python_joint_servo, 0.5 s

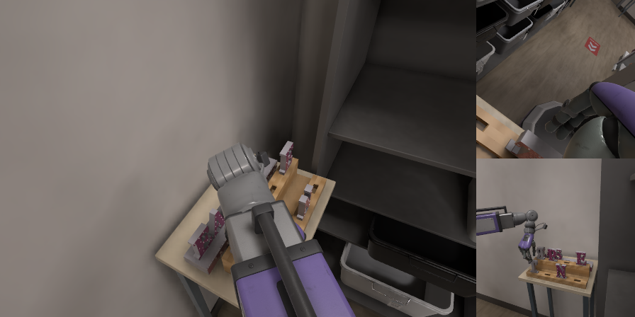R joints 38 90 44 -19 -109 133, 392 -346 133, 19 2 -98, -98 -9 -19, 31, tips 15 25 122, 24 70 123, 6 71 123, -9 32 79, -18 32 71. Torso joints 691. Base. Camera 268 -102 673, 45 -54 -71, -81 -58 -7
arm.servo_j([0.668, 1.572, 0.044, -0.326, -1.895, 2.329])
arm.gripper.move(0.031)
arm.move_thumb(0.015, 0.025, 0.122)
arm.move_index(0.024, 0.070, 0.123)
arm.move_middle(0.006, 0.071, 0.123)
arm.move_ring(-0.009, 0.032, 0.079)
arm.move_little(-0.018, 0.032, 0.071)
torso.move(0.691)
base.move(0.000, 0.000, 0.000)

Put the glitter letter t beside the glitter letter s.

arm.servo_j([0.667, 1.530, 0.045, -0.322, -1.857, 2.340])
arm.gripper.move(0.011)
arm.move_thumb(0.015, 0.036, 0.122)
arm.move_index(0.024, 0.061, 0.123)
arm.move_middle(0.006, 0.062, 0.123)
arm.move_ring(-0.009, 0.032, 0.078)
arm.move_little(-0.018, 0.033, 0.071)
